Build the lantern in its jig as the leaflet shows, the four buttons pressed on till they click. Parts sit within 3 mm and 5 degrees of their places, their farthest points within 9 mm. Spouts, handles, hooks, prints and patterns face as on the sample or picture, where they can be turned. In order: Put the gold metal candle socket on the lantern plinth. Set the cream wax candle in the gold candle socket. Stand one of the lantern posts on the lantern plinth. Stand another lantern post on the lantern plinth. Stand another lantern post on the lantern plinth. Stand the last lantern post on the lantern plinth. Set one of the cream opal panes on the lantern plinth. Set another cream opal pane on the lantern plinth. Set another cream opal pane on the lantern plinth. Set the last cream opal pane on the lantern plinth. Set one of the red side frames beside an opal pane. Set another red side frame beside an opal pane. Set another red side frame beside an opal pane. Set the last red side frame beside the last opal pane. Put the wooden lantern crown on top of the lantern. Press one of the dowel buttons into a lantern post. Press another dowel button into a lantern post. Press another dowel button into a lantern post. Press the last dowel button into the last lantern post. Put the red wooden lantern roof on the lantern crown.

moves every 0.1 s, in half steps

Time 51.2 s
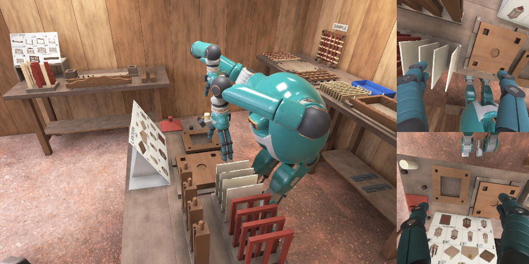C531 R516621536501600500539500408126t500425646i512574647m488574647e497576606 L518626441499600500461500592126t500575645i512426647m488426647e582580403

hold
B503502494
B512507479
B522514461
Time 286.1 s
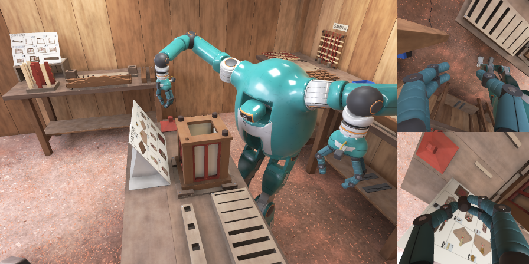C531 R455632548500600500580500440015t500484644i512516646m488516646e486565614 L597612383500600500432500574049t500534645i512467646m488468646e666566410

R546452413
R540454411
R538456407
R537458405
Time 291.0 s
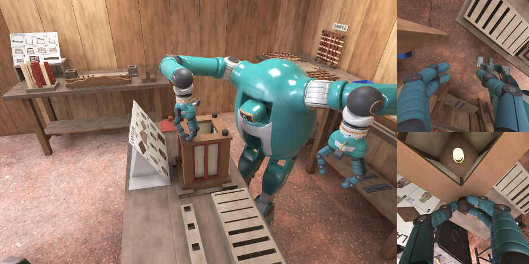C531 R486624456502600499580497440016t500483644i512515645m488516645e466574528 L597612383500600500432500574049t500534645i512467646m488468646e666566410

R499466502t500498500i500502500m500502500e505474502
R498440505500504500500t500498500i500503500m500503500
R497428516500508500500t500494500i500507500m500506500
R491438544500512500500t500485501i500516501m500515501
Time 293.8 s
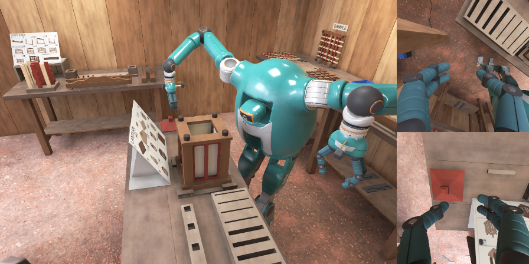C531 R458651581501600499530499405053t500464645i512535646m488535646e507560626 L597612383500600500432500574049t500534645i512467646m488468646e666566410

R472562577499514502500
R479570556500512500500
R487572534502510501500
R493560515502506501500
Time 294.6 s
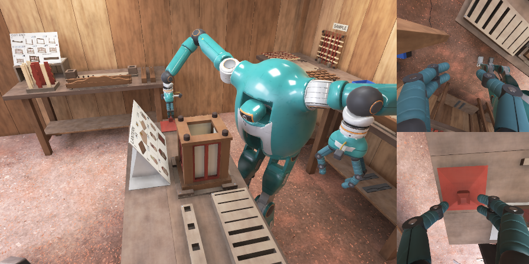C531 R453671594500600500520500402053t500464645i512535646m488535646e499562623 L597612383500600500432500574049t500534645i512467646m488468646e666566410

hold
hold
R503510499500502500500t500508500i500492500m500492500
R503522499t500512500i500488500m500489500
R501528498t500512500i500488500m500488500
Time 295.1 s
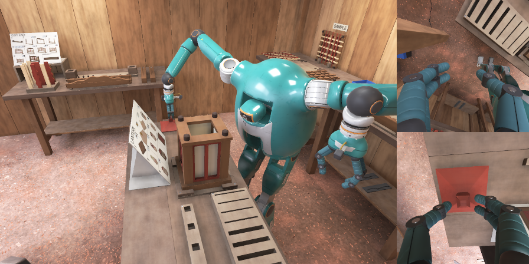C531 R453674594500600500520500402038t500472645i512527647m488528646e498563622 L597613383500600500432500574049t500534645i512467646m488468646e666566410

R499528497t500512500i500488500m500489500
R500526500t500510500i500489500m500489500
R502520501t500507498i500494499m500495499
R500510500t500517493i500488495m500489496
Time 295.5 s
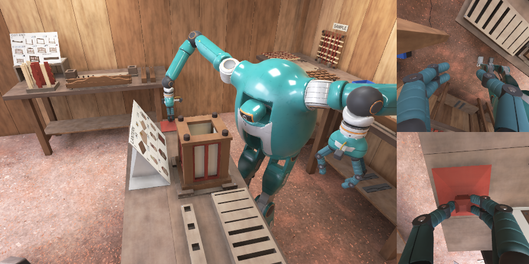C531 R453678594500600500520500402024t500479646i512520647m488520647e494564621 L597613383500600500432500574049t500534645i512467646m488468646e666566410

Rt500528485i500479490m500480491
Rt500530484i500477490m500478491
Rt500531484i500475490m500476491
hold
hold
Rt500530484m500476490
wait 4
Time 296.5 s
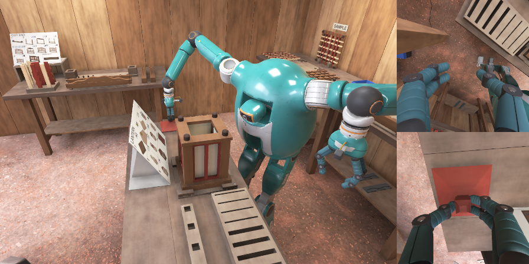C531 R453679594500600500520500402021t500481645i512519646m488520646e494565621 L597613383500600500432500574049t500534645i512467646m488468646e666566410

R501486498e512498508
R502466496e525492513
R505440485e537486519
R512422473
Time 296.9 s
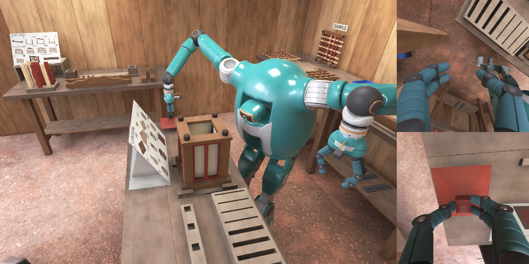C531 R454670592500600499520500402021t500481645i512520646m488520646e499563623 L597612383500600500432500574049t500534645i512467646m488468646e666566410

R520418450
R526424433
R528426423
R532428420
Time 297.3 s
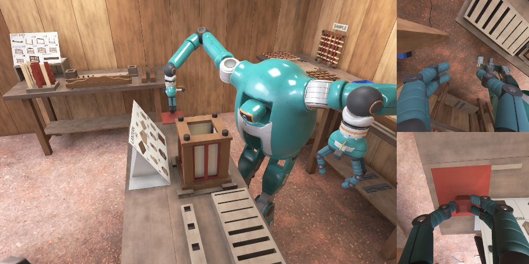C531 R460653577500600500520500402021t500481645i512520646m488520646e505560625 L597613383500600500432500574049t500534645i512467646m488468646e666566410

R534430421
R532430420
R531430422
R533428423
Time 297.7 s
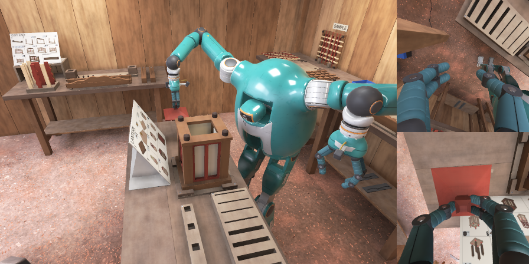C531 R467638561500600500520500402021t500481645i512520646m488520646e502561624 L597612383500600500432500574049t500534645i512467646m488468646e666566410

R535428423
R536428424
R536428424
R538428425
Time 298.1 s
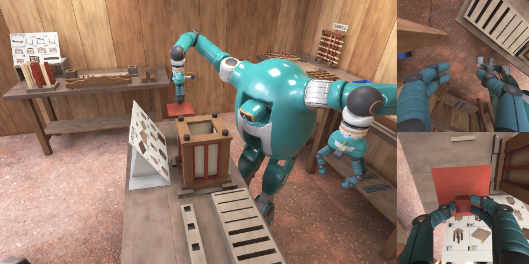C531 R475623544500600500520500402021t500481645i512520646m488520646e492563618 L597612383500600500432500574049t500534645i512467646m488468646e666566410

R539426428
R539426428
R541430424
R543436420e435494407
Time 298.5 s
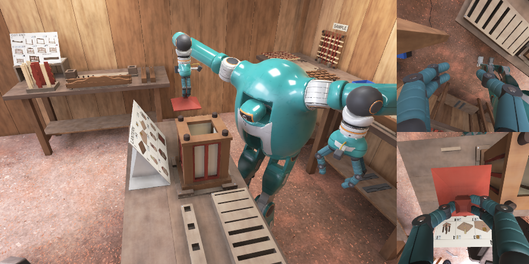C531 R484608529500600500520500402021t500481645i512520646m488520646e477564603 L597612383500600500432500574049t500534645i512467646m488468646e666566410

R541444415498498499500e444486396
R540450411e454480387
R538462405
R538470401
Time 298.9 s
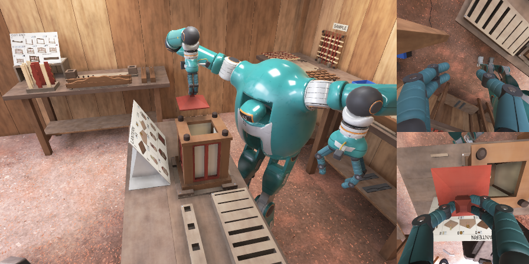C531 R492598509501600500521500402021t500481645i512520646m488520646e467561579 L597613383500600500432500574049t500534645i512467646m488468646e666566410

R537478398
R535486397
R534494397
R533504403
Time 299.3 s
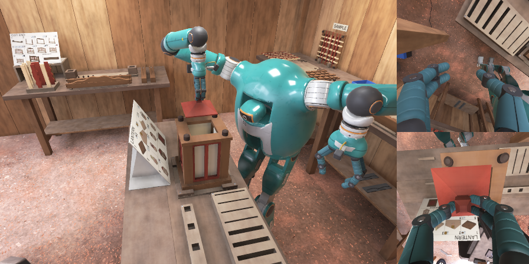C531 R500596487501600500521500402021t500481645i512520646m488520646e465558552 L597612383500600500432500574049t500534645i512467646m488468646e666566410

R524532432t500529485i500475489
R512556464e499518469
R504556486
R499540497
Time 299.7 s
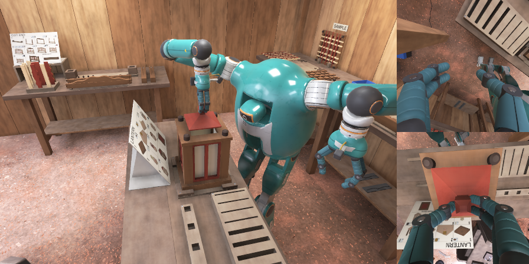C531 R502605479501600500521500402021t500481645i512520646m488520646e466561542 L597612383500600500432500574049t500534645i512467646m488468646e666566410

R500520500
hold
hold
hold
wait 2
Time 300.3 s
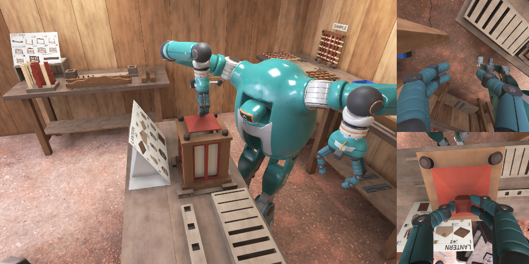C531 R502608479501600500521499402021t500481645i512520646m488520646e465563542 L597613383500600500432500574049t500534645i512467646m488468646e666566410

hold
R500502500
R499506502
R499508502498500499500
R499510502
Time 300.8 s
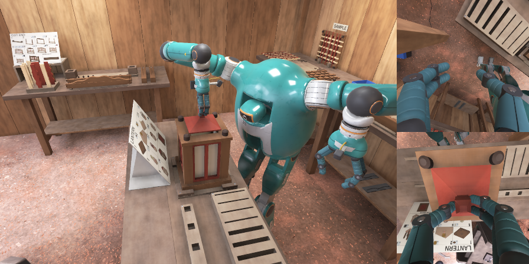C531 R502609480501600499521499402021t500481645i512520646m488520646e465563543 L597613383500600500432500574049t500534645i512467646m488468646e666566410

R500510500
R500510500
R500510500
R500510500
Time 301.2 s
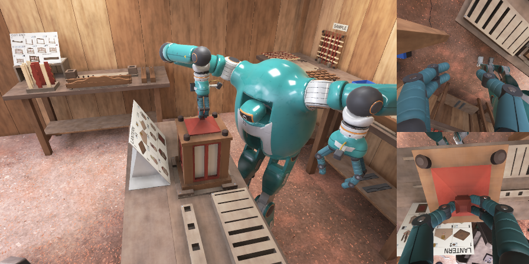C531 R502612480501600499521499402021t500481645i512520646m488520646e464565543 L597613383500600500432500574049t500534645i512467646m488468646e666566410

R500510500
R500510500
R500508500
R500498500
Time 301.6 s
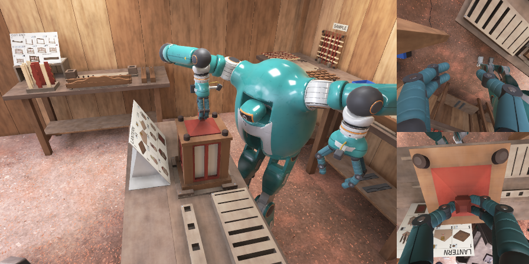C531 R502613480501600499521498402021t500481644i512519646m488520646e464565543 L597613383500600500432500574049t500534645i512467646m488468646e666566410

hold
hold
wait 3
Rt500518492i500484494m500485494
R500496500t500503499i500497499m500497499
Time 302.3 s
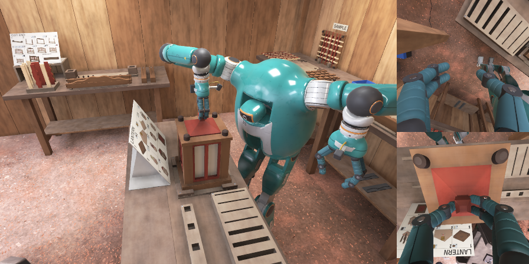C531 R502613480501600499521499402022t500481645i512520646m488520646e464565543 L597612383500600500432500574049t500534645i512467646m488468646e666566410

R500484500t500499500i500501500m500501500
R499468502t500498500i500503500m500502500
R498454510t500497500i500503500m500503500
R494450524t500494500i500506500m500506500
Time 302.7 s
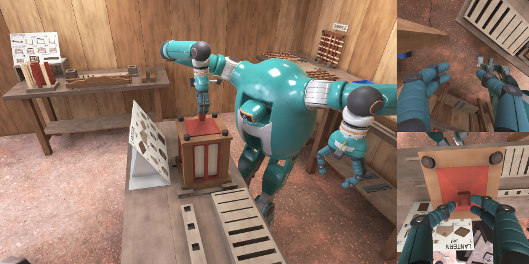C531 R502605481501600499521498402028t500477645i512523646m488522646e465563544 L597612383500600500432500574049t500534645i512467646m488468646e666566410

R483460552t500489500i500511500m500511500
R473472580t500490500
R470482596
R473490600
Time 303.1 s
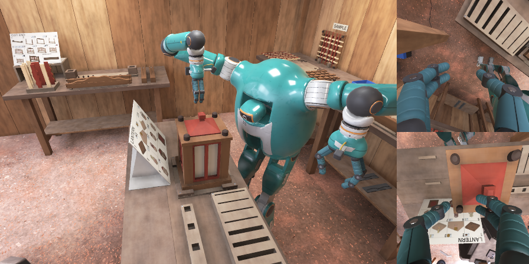C531 R496600498501600498521498402048t500467645i512532646m488532646e464561560 L597613383500600500432500574049t500534645i512467646m488468646e666566410

R474498600e514498614
R474502600
R475504599
R475506599
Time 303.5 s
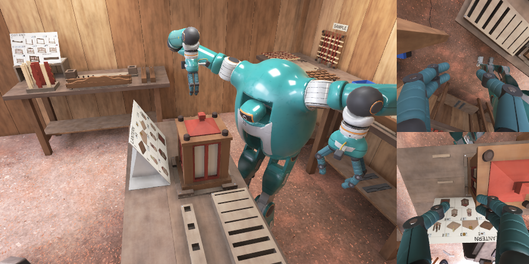C531 R491600519501600498521498402049t500467645i512533646m488533646e469562586 L597613383500600500432500574049t500534645i512467646m488468646e666566410

R474508600
R474508600
R475510599502500501500
R473512598
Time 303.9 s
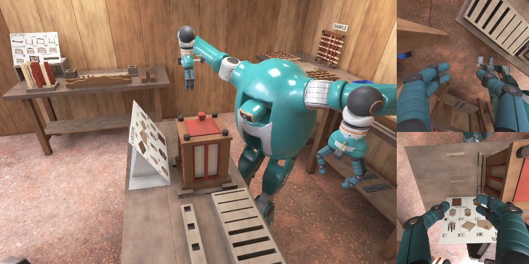C531 R486602538501600498521498402049t500467645i512533646m488533646e484563611 L597612383500600500432500574049t500534645i512467646m488468646e666566410

R470516596e595504580
R465520596e593508566
R462524593502500501500e587510555
R460526589e578508542
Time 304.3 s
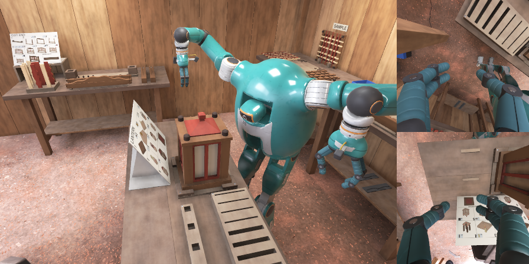C531 R479606559501600499521498402049t500467645i512533646m488533646e505564627 L597613383500600500432500574049t500534645i512467646m488468646e666566410

R462524579e563508531
R467522568502500501500e548506520
R478520549e532504512
R488518527e517504506
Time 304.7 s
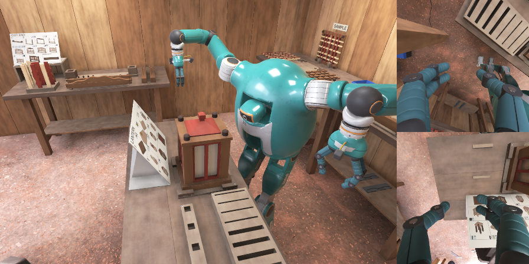C531 R472612574501600499521499402049t500467645i512533646m488533646e516566632 L597612383500600500432500574049t500534645i512467646m488468646e666566410

R495510511
hold
R500500500
hold
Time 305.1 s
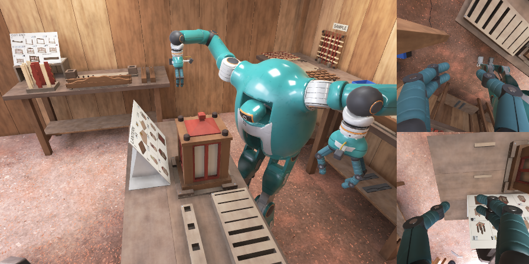C531 R472613575501600499521499402049t500467645i512533646m488533646e517566632 L597612383500600500432500574049t500534645i512467646m488468646e666566410

hold
hold
hold
hold
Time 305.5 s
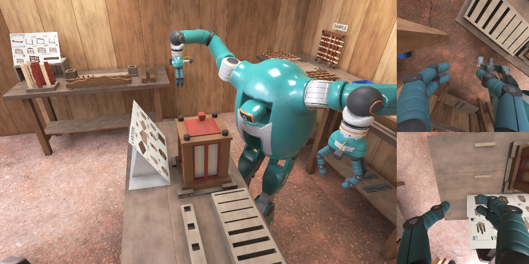C531 R472613575501600499521499402049t500467645i512533646m488533646e517566632 L597613383500600500432500574049t500534645i512467646m488468646e666566410

done
